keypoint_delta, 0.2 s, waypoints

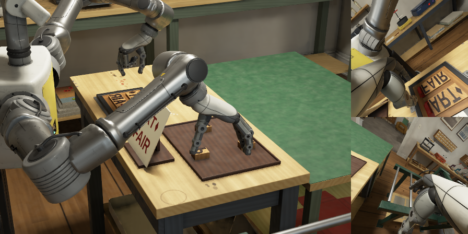R 99 661 1206, 0 100 0, 100 0 9, 104, tips 9 -10 133, 25 112 135, 7 113 135, -11 113 131. L -161 765 1964, 0 100 0, 93 0 37, 29, tips 14 -20 134, 16 -82 135, 7 -47 80, -11 -43 71. Base. Camera 928, 0 44 90, 100 0 0

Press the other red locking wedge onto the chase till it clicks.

done
